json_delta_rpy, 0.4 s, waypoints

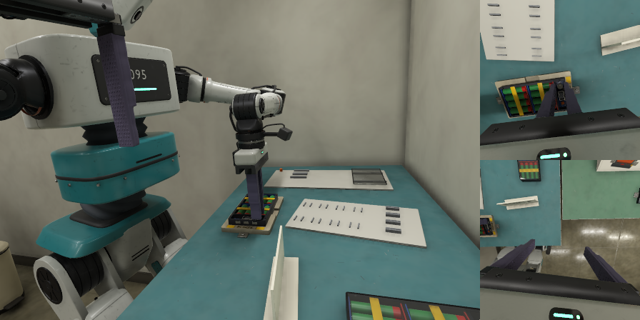R 372 -309 297, 0 0 -100, 0 -100 0, 128. L 359 109 44, 0 0 -100, 17 -99 0, 21. Base. Camera 633 -452 329, -47 85 -23, 88 46 -10

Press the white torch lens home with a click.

{"left": {"position": {"x": -0.1, "y": 0.1, "z": -0.1}, "grip": 0.00}, "base": {"forward": 0.0, "left": 0.1, "turn_left": 0.0}}
